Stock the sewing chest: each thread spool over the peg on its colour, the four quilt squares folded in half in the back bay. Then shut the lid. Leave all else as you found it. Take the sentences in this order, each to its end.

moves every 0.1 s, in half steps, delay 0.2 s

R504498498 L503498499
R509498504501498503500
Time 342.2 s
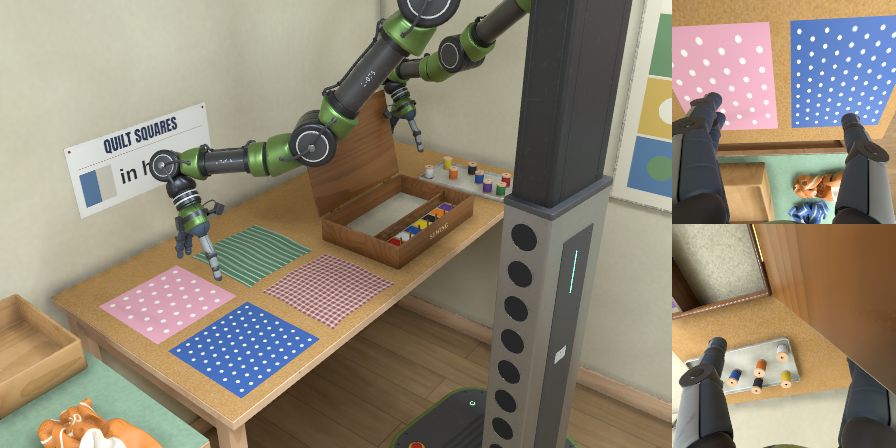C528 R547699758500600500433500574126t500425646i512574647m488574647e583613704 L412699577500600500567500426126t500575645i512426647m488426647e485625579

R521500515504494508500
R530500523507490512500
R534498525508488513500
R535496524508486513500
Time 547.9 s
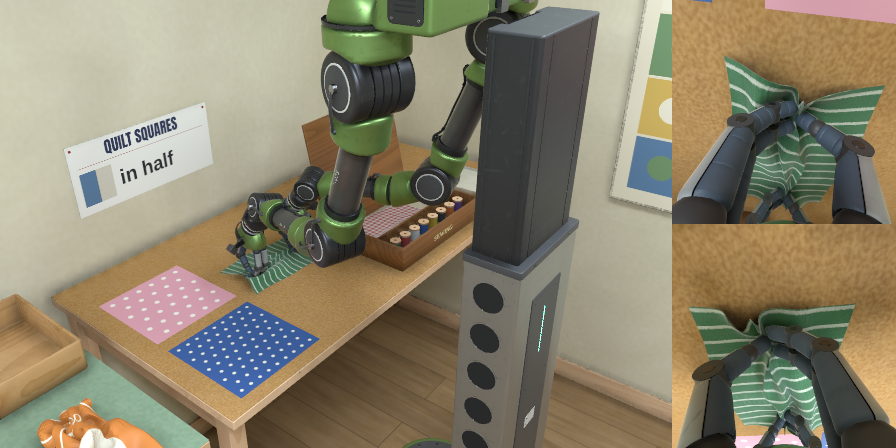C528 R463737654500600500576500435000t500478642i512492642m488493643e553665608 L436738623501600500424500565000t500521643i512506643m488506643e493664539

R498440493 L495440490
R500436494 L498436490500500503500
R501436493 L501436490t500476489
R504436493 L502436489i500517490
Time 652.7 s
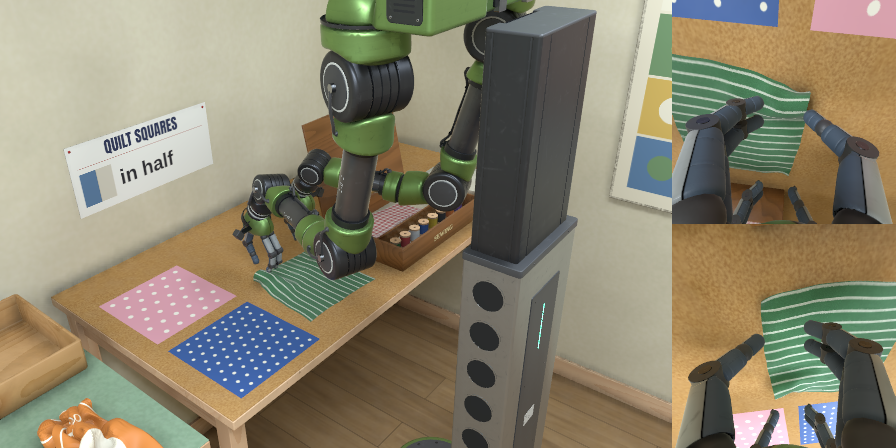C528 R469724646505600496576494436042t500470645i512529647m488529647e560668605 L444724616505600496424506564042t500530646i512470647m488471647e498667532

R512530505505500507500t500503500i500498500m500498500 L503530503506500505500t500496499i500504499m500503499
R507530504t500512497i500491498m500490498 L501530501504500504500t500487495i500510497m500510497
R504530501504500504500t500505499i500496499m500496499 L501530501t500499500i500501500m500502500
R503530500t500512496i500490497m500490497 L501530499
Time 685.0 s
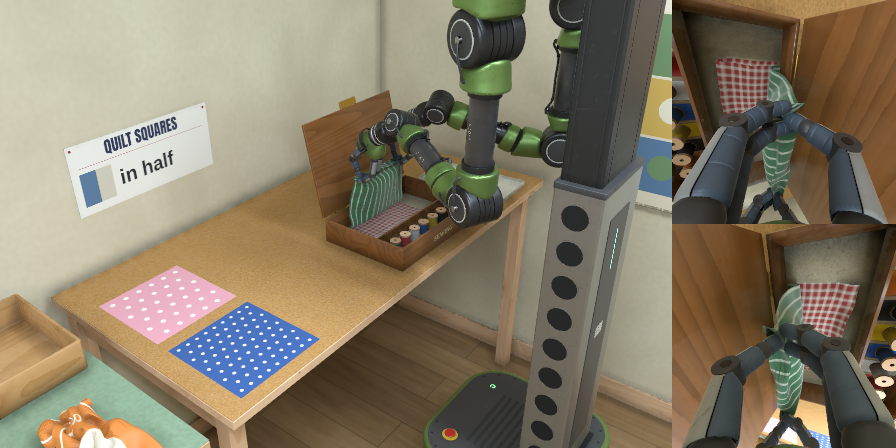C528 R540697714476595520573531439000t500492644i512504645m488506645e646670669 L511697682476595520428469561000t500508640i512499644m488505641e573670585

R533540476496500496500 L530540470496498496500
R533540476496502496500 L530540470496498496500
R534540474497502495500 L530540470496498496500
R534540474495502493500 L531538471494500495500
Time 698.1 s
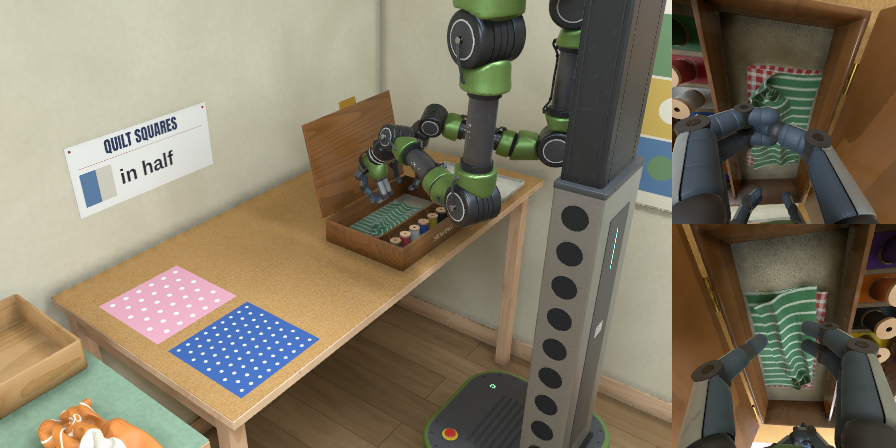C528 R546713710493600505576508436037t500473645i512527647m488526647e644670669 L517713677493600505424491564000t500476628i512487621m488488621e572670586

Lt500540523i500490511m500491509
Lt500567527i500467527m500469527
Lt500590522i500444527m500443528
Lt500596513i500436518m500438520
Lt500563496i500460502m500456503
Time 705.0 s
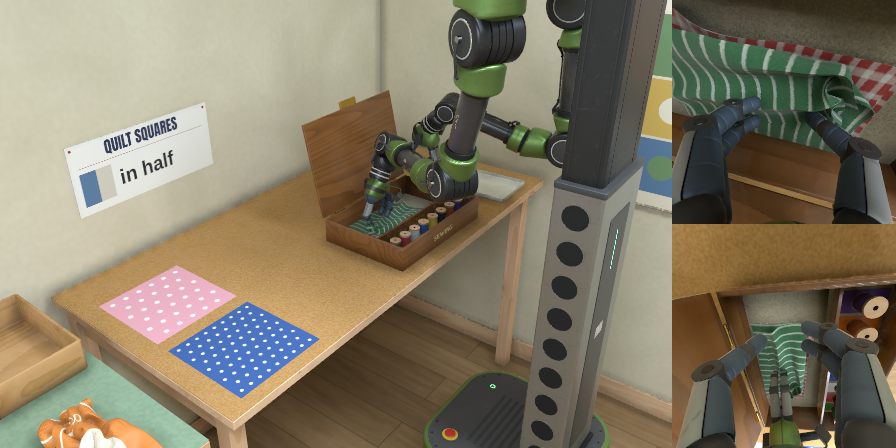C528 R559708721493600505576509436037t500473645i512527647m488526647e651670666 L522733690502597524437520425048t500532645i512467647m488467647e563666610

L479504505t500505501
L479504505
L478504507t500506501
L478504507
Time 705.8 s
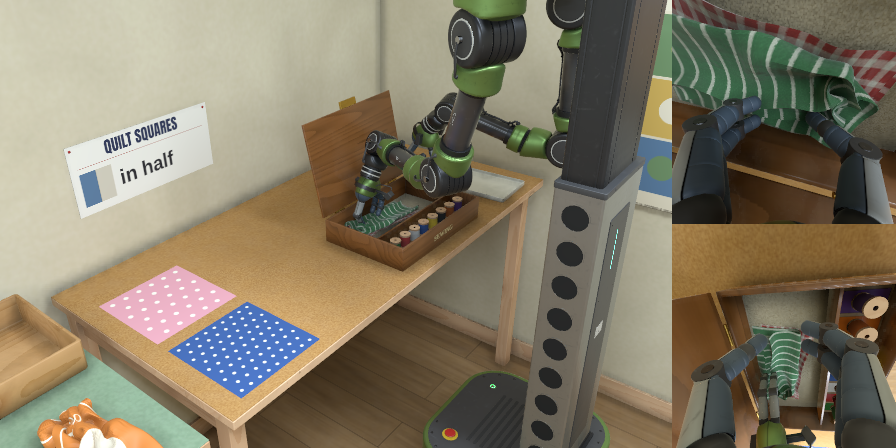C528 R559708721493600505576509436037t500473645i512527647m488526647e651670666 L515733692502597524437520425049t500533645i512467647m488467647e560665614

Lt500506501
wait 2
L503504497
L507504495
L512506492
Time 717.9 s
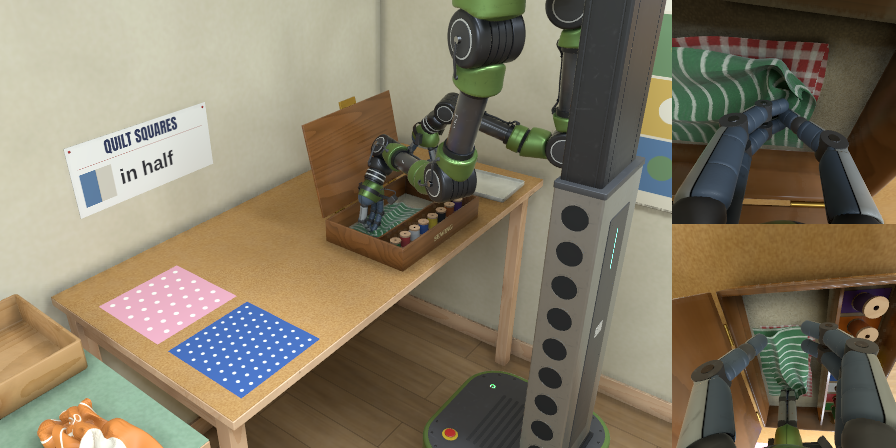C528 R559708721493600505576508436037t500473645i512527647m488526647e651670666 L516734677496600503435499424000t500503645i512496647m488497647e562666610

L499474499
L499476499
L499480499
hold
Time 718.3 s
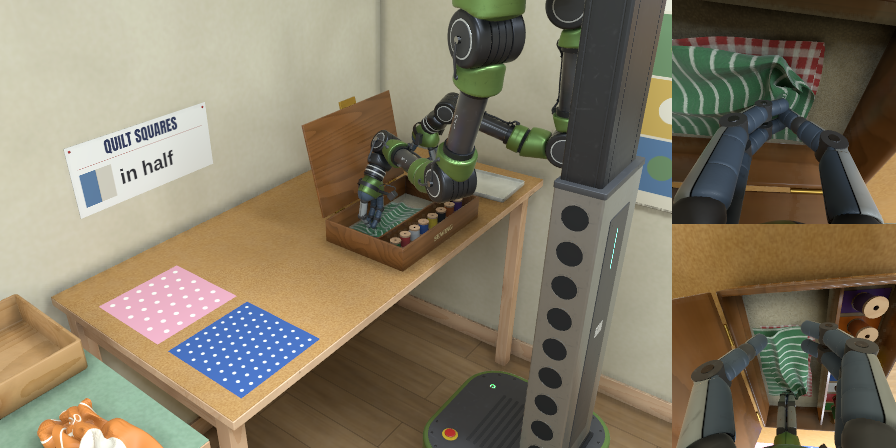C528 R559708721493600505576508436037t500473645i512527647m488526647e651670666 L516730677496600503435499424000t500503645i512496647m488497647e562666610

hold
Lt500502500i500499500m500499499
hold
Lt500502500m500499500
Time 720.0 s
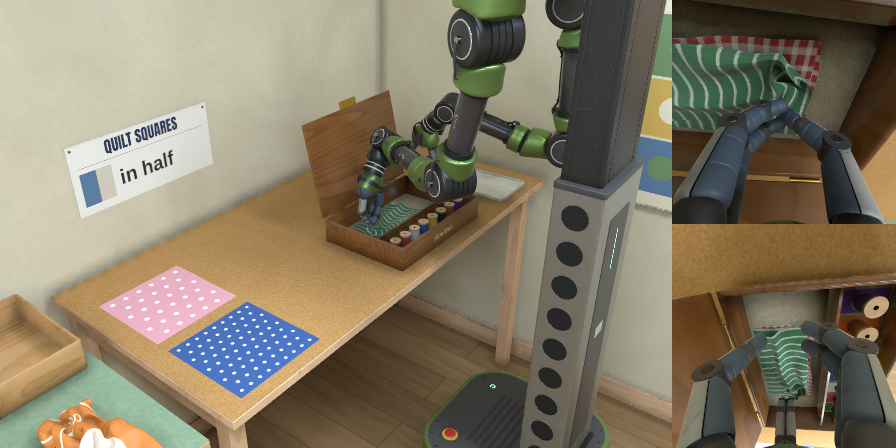C528 R559708721493600505576508436037t500473645i512527647m488526647e651670666 L516728677496600503435499424000t500505645i512496646m488496646e562666610

L517482499507500495500t500526500i500474500m500475500
L520478502508500494500m500481500
L523478502508500494500
L521480500508500494500
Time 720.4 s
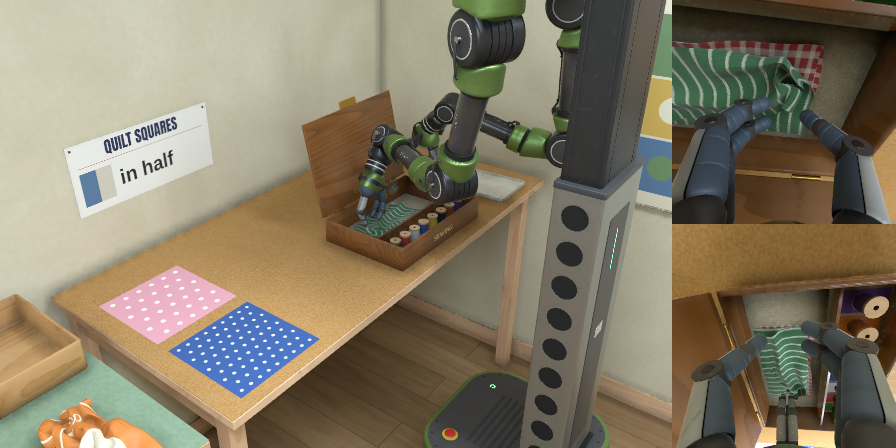C528 R559708721493600505576508436037t500473645i512527647m488526647e651670666 L517726678498600506435503424038t500530646i512473647m488475647e563667608

L518484500507500493500
L516488501508500491500
L513492501510500492500
L513496501510500492500
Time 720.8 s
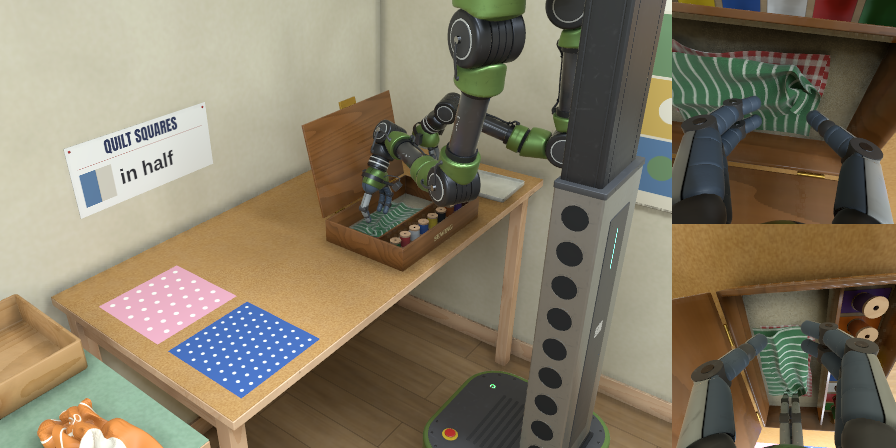C528 R559708721493600505576508436037t500473645i512527647m488526647e651670666 L521723678501600510436508424050t500534645i512467647m488467647e564667606

L510498501508500494500
L510500501508500494500
L510500501508500494500
L508498500510500492500
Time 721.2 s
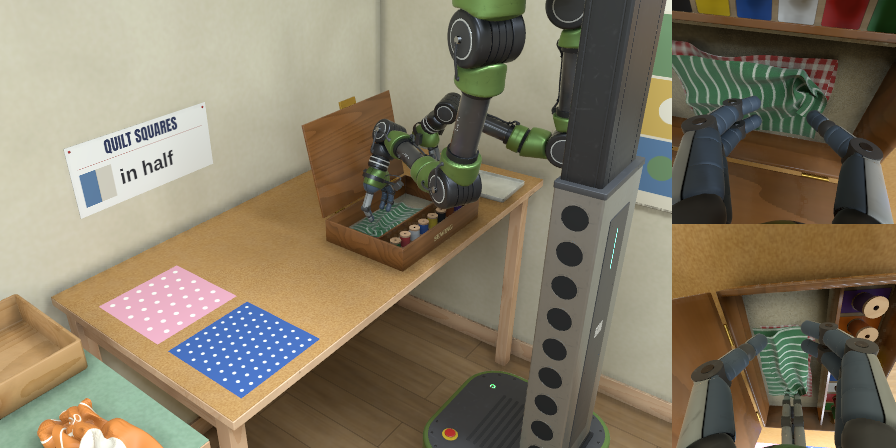C528 R559708721493600505576508436037t500473645i512527647m488526647e651670666 L522722679505599515436515425050t500534645i512467647m488467647e564668605

L507498501510500492500
L506498500507500493500
L504500498505500494500
L501500499504500496500
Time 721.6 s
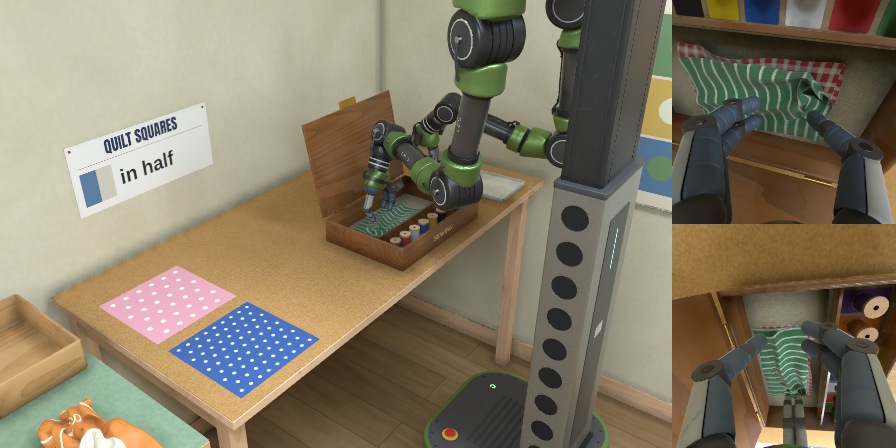C528 R559708721493600505576508436037t500473645i512527647m488526647e651670666 L524722679509598519437521425050t500534645i512467647m488467647e565668603

L501500499
hold
hold
L507500498
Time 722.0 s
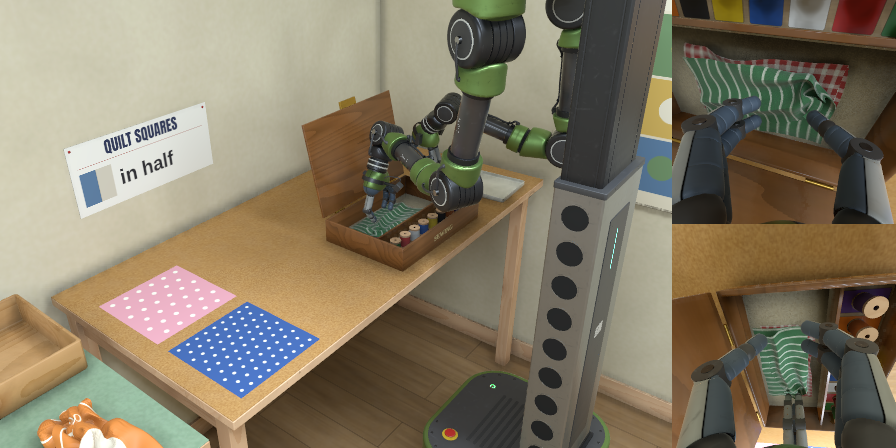C528 R559708721493600505576508436037t500473645i512527647m488526647e651670666 L524722679512597521437524426050t500534645i512467647m488467647e565668602

L515502498
L524506497
L528510496
L528512496
L524514497
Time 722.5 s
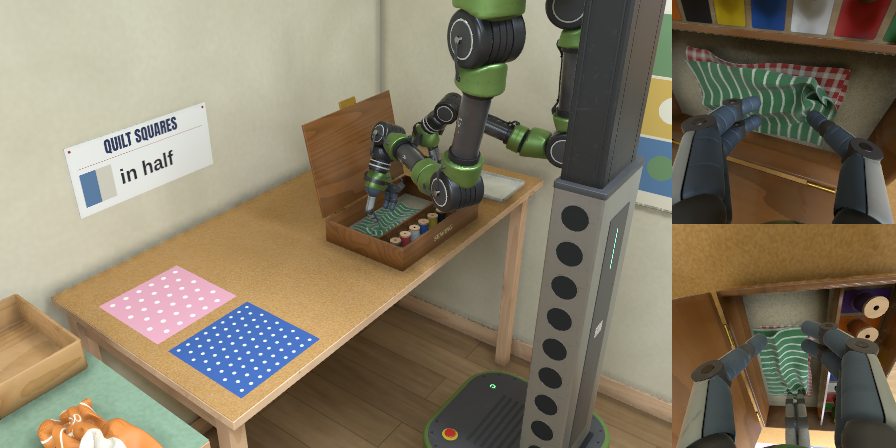C528 R559708721493600505576508436037t500473645i512527647m488526647e651670666 L526723679512597521437524426050t500534645i512467647m488467647e565668601

L515518498
L510520498
L504524498
L503526497
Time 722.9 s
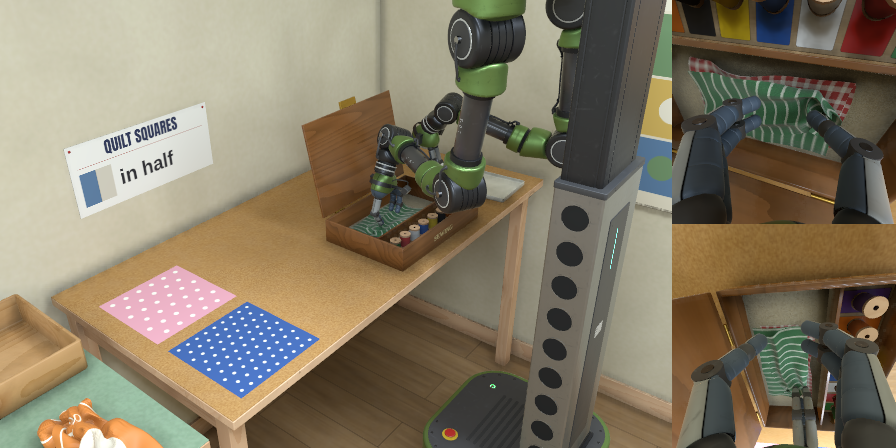C528 R559708721493600505576508436037t500473645i512527647m488526647e651670666 L529725679511597521437524426050t500534645i512467647m488467647e567669600

L501526499
L501522499
L497514500
L495506503
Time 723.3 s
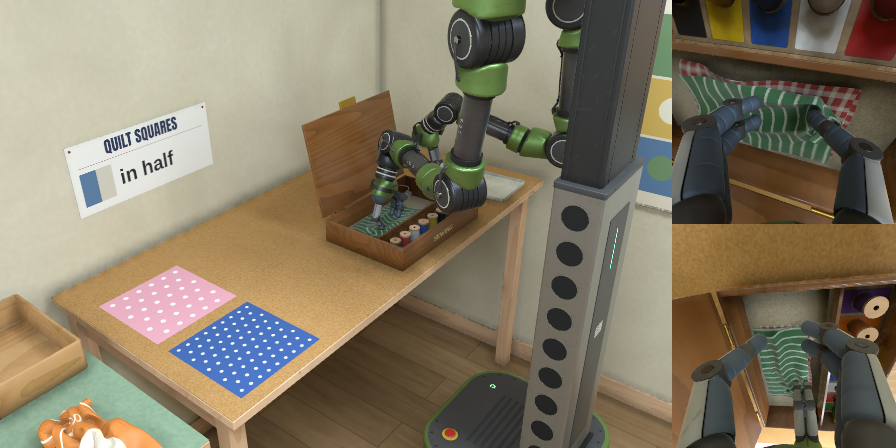C528 R559708721493600505576508436037t500473645i512527647m488526647e651670666 L530729679512597521437524426050t500534645i512467647m488467647e567669600

L489502506
L485500508
L481500510
L479498511
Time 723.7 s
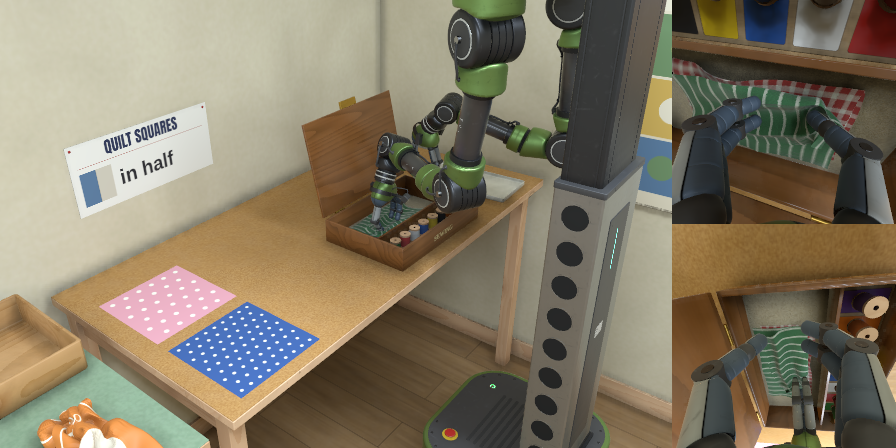C528 R559708721493600505576508436037t500473645i512527647m488526647e651670666 L529731679512597521437524426050t500534645i512467647m488467647e566669601

L479498511
L479500511
L479500511
L479500511
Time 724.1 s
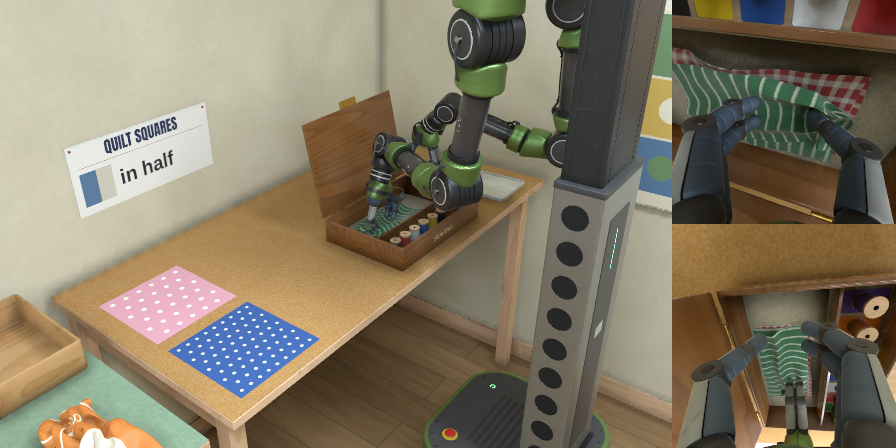C528 R559708721493600505576508436037t500473645i512527647m488526647e651670666 L526731681512597521437524426050t500534645i512467647m488467647e565668603

L484500509
L486498506
hold
hold
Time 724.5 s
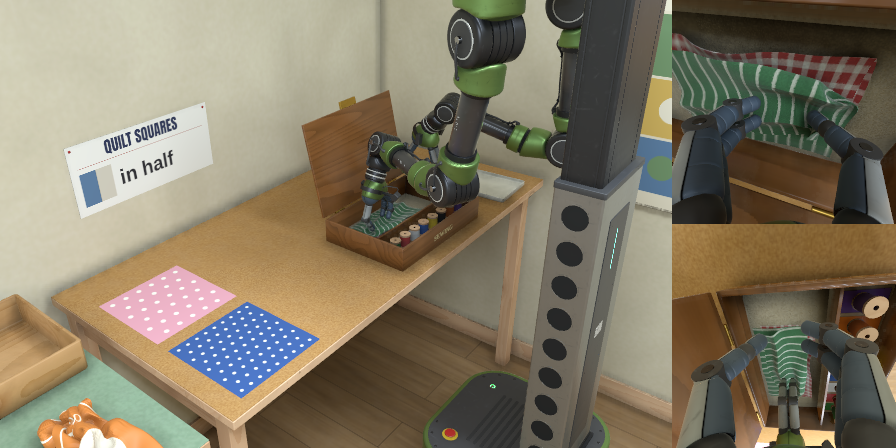C528 R559708721493600505576508436037t500473645i512527647m488526647e651670666 L522731683512597521437524426050t500534645i512467647m488467647e563667606

hold
hold
L497498500
L494498500
L486500501
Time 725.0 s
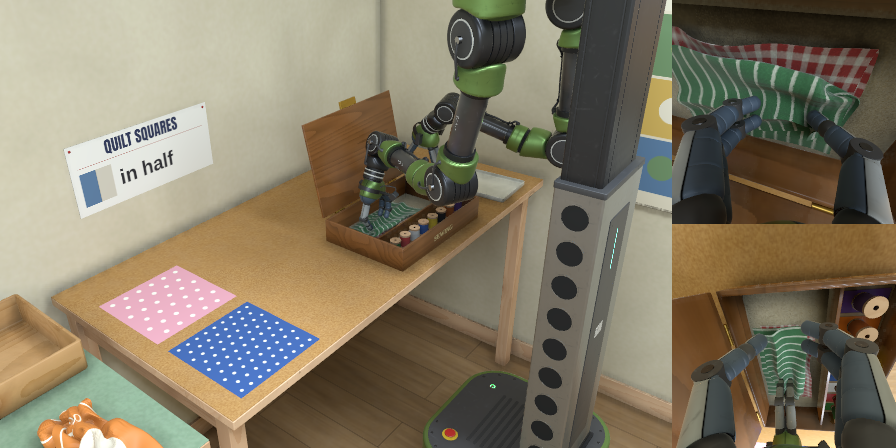C528 R559708721493600505576508436037t500473645i512527647m488526647e651670666 L521731684512597521437524426050t500534645i512467647m488467647e562667607

L482500500
L479500500
L479498500
L480498501
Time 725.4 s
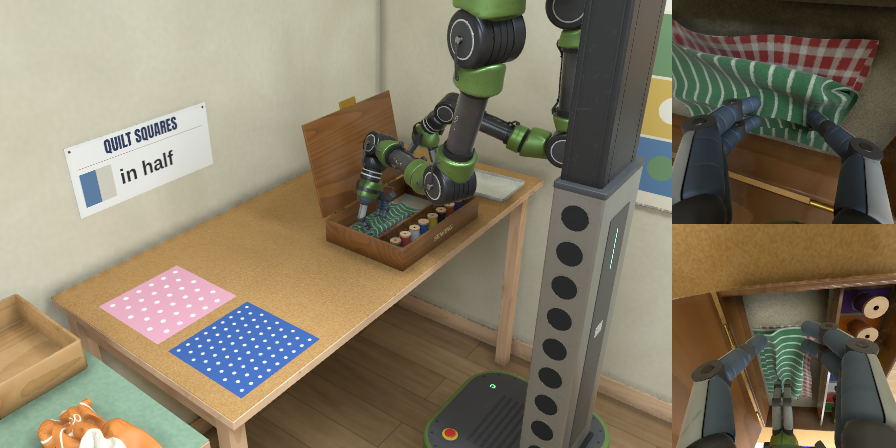C528 R559708721493600505576508436037t500473645i512527647m488526647e651670666 L519731684512597522437524426050t500534645i512467647m488467647e562667608

L486496501
L490492499
L494486497
L497476495
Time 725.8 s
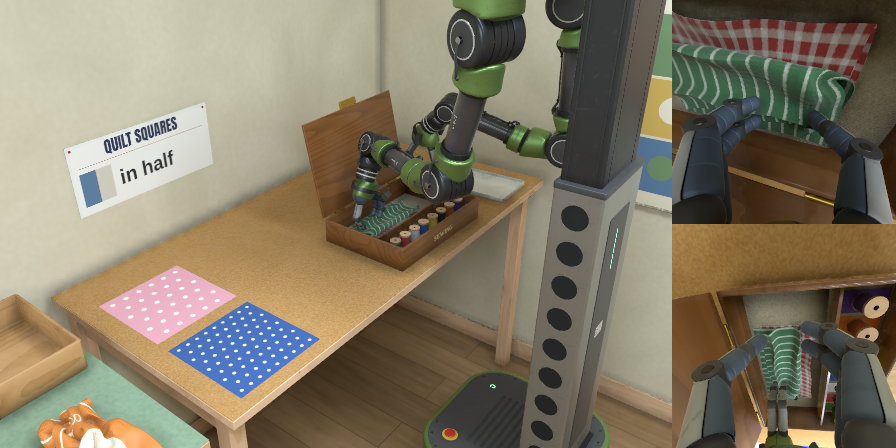C528 R559708721493600505576508436037t500473645i512527647m488526647e651670666 L516731684512597521437524426050t500534645i512467647m488467647e560666609

L498470493
L499468489
L501468487
L503470481
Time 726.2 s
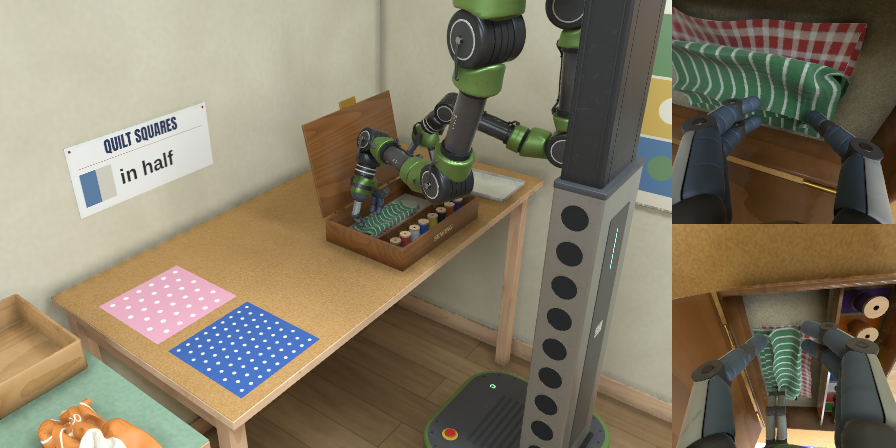C528 R559708721493600505576508436037t500473645i512527647m488526647e651670666 L515728684512597522437524426050t500534645i512467647m488467647e560666609

L507472477
L511474472
L515478468
L515482471
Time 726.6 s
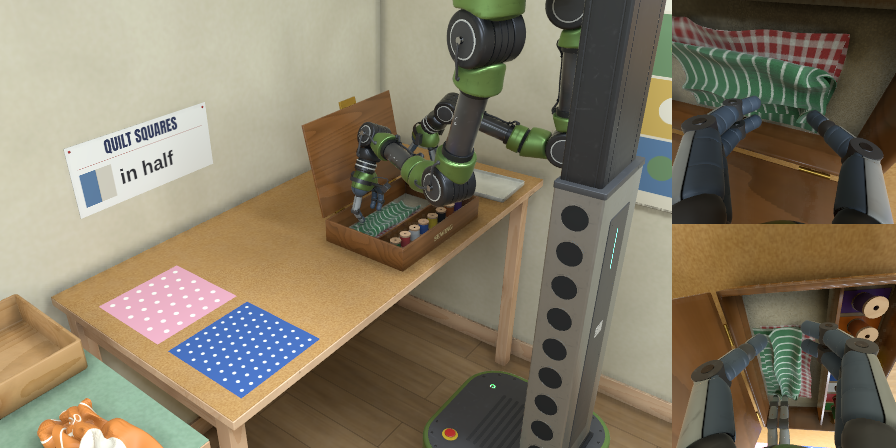C528 R559708721493600505576508436037t500473645i512527647m488526647e651670666 L516723681512597522437524426050t500534645i512467647m488467647e562667605

L513486474
hold
L505496491
hold
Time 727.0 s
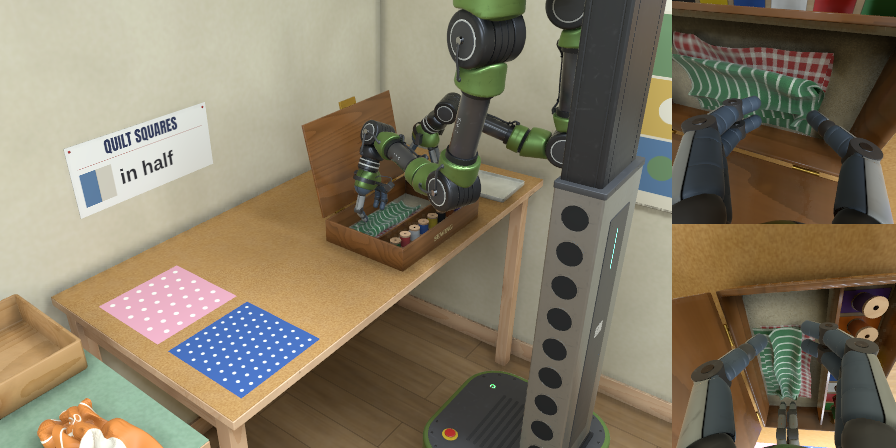C528 R559708721493600505576508436037t500473645i512527647m488526647e651670666 L518720677512597522437524426050t500534645i512467647m488467647e563668602

hold
hold
R503498500 L504498504499500501500t500504500i500496500m500495500
R504498498500502500500 L508498510t500513500i500488500m500487500
R506496500 L514498518497498503500t500520500i500480500m500480500
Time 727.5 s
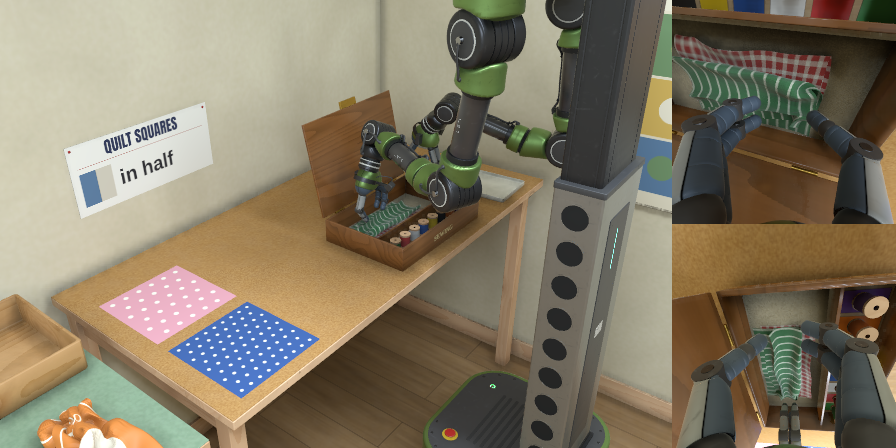C528 R559708721493600505576508436037t500473645i512527647m488526647e651670666 L518720676512597521437524426050t500534645i512467647m488467647e564668601

R507494501500504500500 L517498523495498503500t500525500i500475500m500475500
R506494503 L521498527493496505500t500525500i500475500m500477500
R507494504500504500500 L520498529493498505500t500521500i500483500m500483500
R507494504 L521500527493498505500t500513499i500486499m500486499
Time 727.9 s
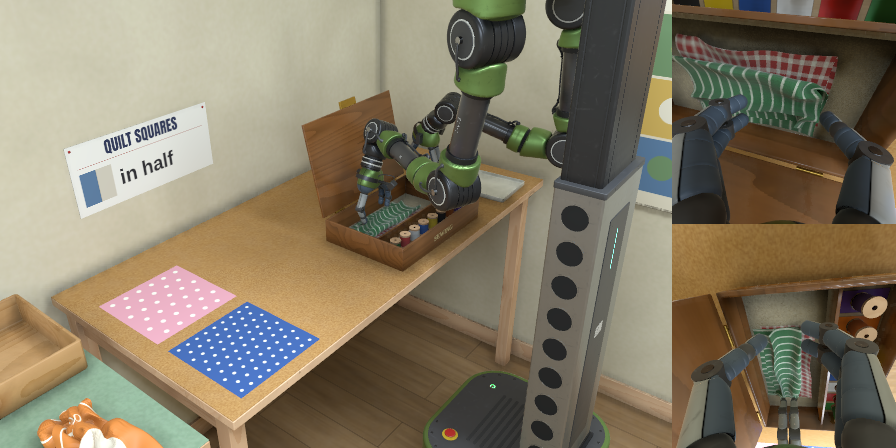C528 R559708721493600505576508435037t500473645i512527647m488526647e651670666 L520720678510597520438522425088t500553646i512448647m488448648e563668603

R509494502500504500500 L520500526495498503500
R507494501 L520500526495498503500t500502500
R507494501500504500500 L518500525493496505500
R507492501 L517498523
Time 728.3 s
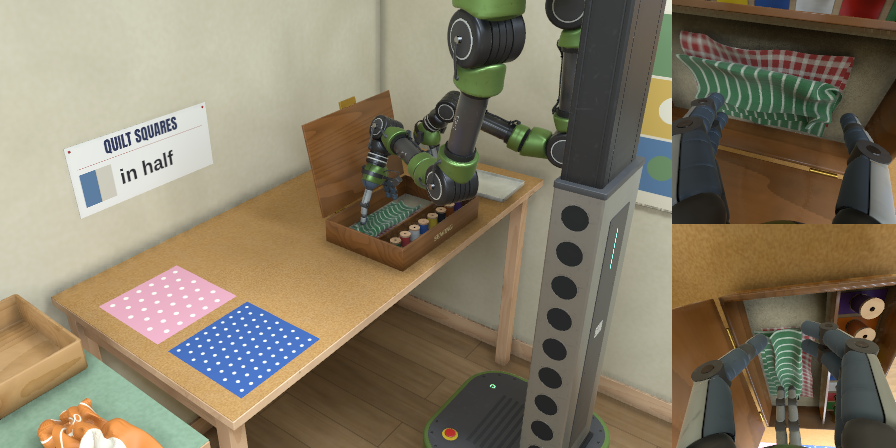C528 R560707722494600505574508434037t500473645i512527647m488526647e651670665 L523720683508598516438517423126t500574645i512427646m488427647e563667608

R507492501501504501500 L517498520493496505500
R507492501501504501500 L514500518493498505500
R507494501500504500500 L514500518493498505500
R506494503500504500500 L514500515493498505500
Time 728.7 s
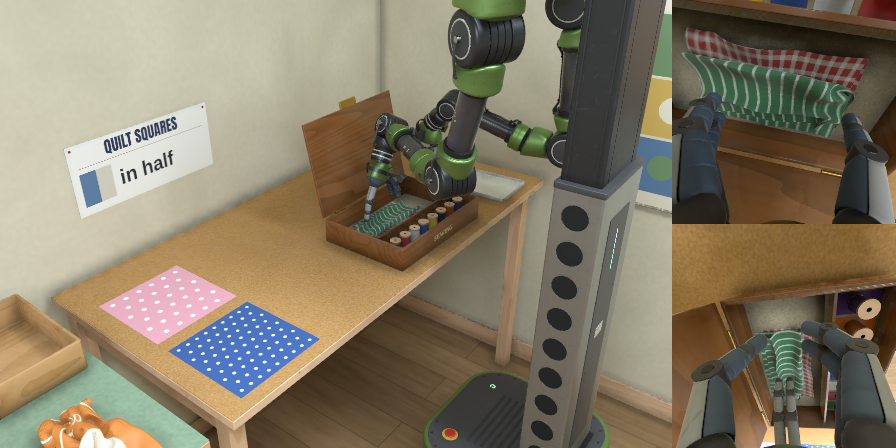C528 R561706722494600505573508432037t500473645i512527647m488526647e651670665 L525720687505599513439513422126t500575646i512426646m488426647e563666612

R506494503 L512500514
R506492503500504500500 L511500512496498504500
R507492501 L509500508493498505500
R507492501499504501500 L506502508493496505500
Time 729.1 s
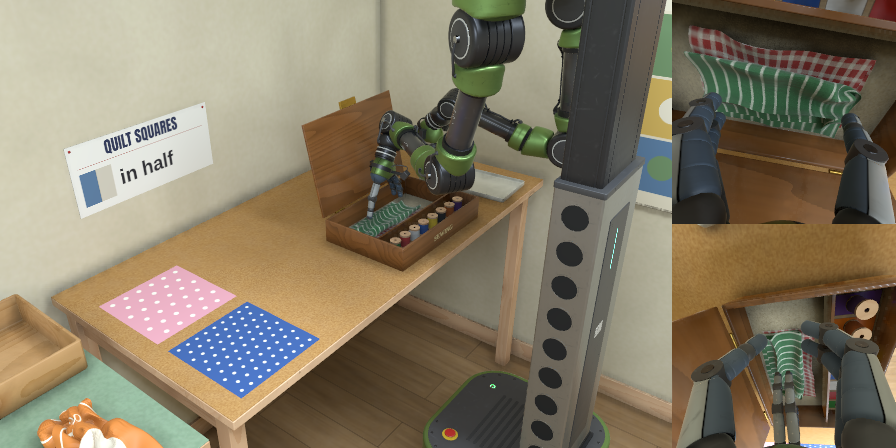C528 R562705723493600506571509431037t500473645i512527647m488526647e652670665 L527721690502600509440509421126t500575646i512426646m488426647e563664616

R507494501 L505502507
R509494502500504500500 L503502505497498503500
R507494501500504500500 L501502501
R507492501500504500500 L501504499
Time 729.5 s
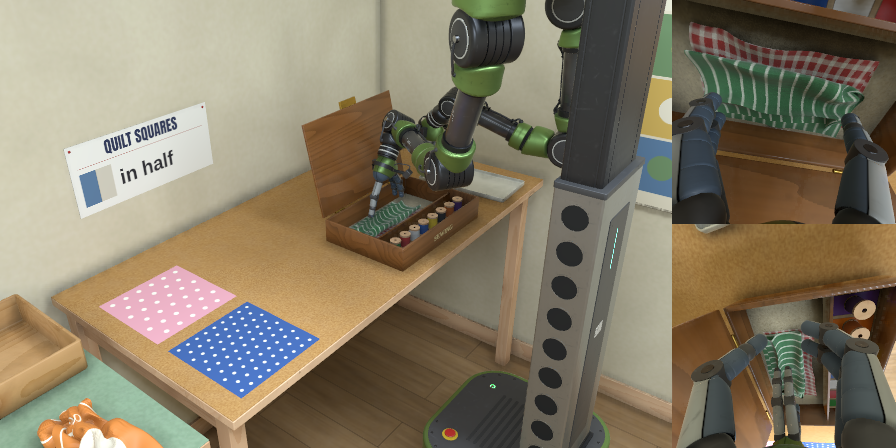C528 R563705723493600505570509429037t500473645i512527647m488526647e652670665 L528721692500600506441505419126t500575646i512426646m488426647e563663619

R507492501500504500500 L501508499
R506494503 L501514499
R506494503500504500500 L501518499
R506494503 L501524499
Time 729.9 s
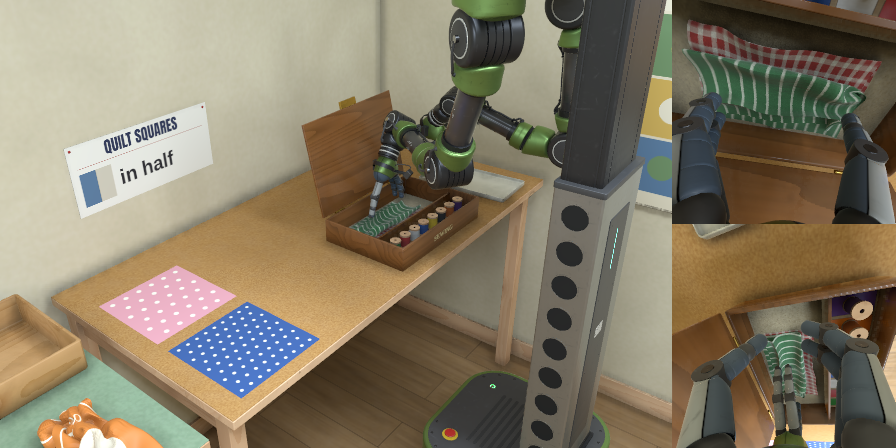C528 R564704724493600505569509428037t500473645i512527647m488526647e652670664 L528722692499600505441504419126t500575646i512426646m488426647e563663620

R507492501500504500500 L503526497
R507494501 L503522497
L503518497
R503496500
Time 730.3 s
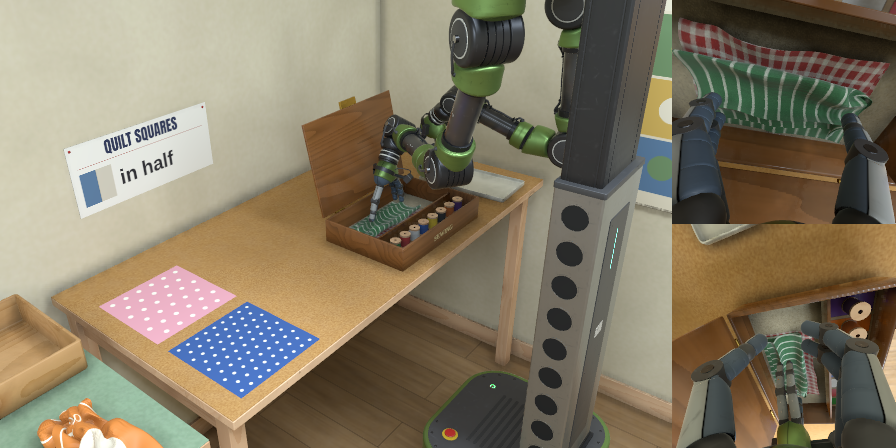C528 R565703725493600505567508426037t500473645i512527647m488526647e652670664 L529726692499600505441504419126t500575646i512426646m488426647e563663620

hold
hold
L500500497
hold
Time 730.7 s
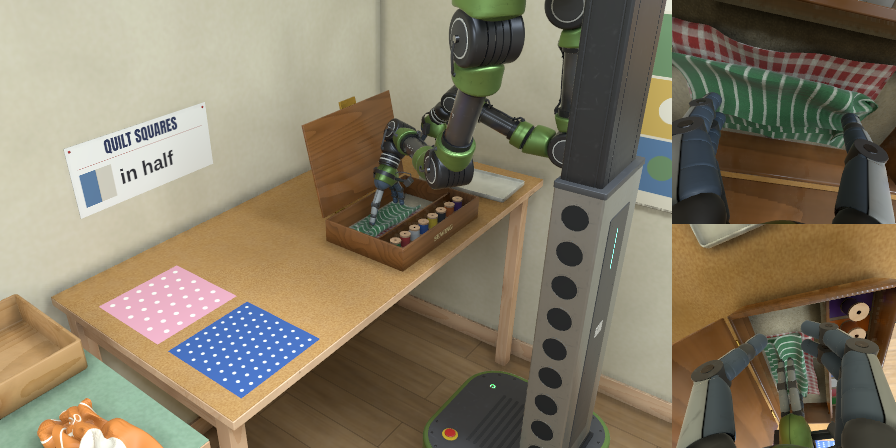C528 R566702725493600505567508426037t500473645i512527647m488526647e652670664 L529728692499600505441504419126t500575646i512426646m488426647e563663620

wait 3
R501498496 L500498497
hold
hold
L500502497
L500506497
L501512499
L501516499
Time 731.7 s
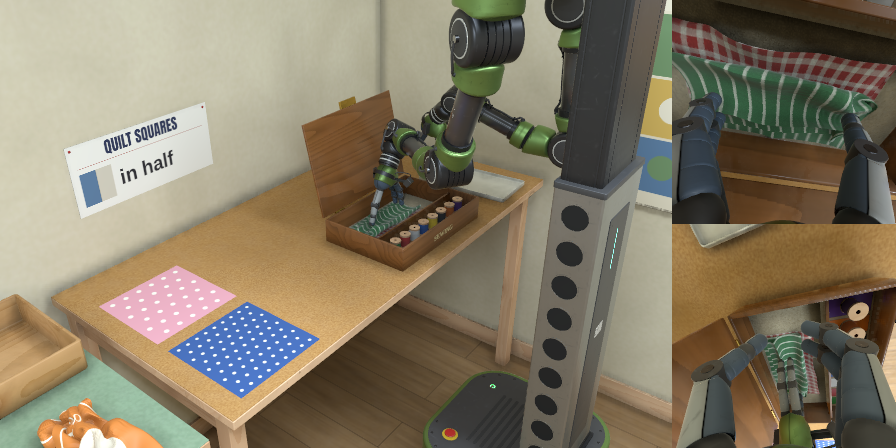C528 R566702725493600505567508426037t500473645i512527647m488526647e652670664 L529728692499600505441504419126t500575646i512426646m488426647e563663620

L503518497
L503518497
L501516499
L501512499
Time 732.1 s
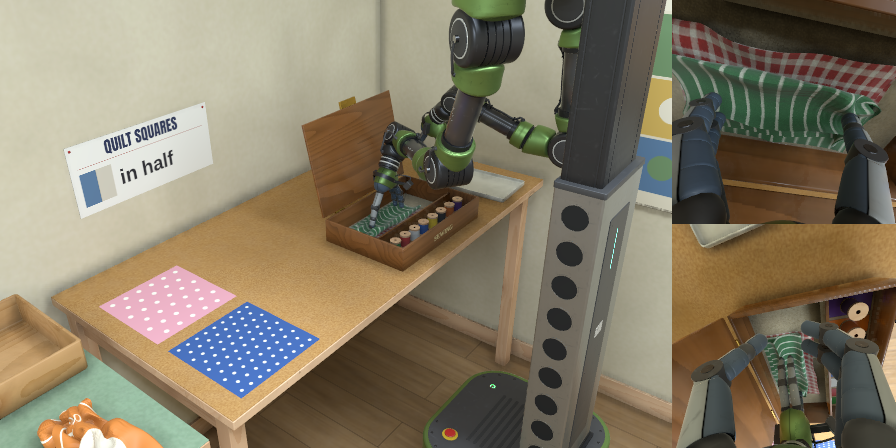C528 R566702725493600505567508426037t500473645i512527647m488526647e652670664 L529730692499600505441504419126t500575646i512426646m488426647e563663620

L504506496
L507502493
L511500488
L515500486
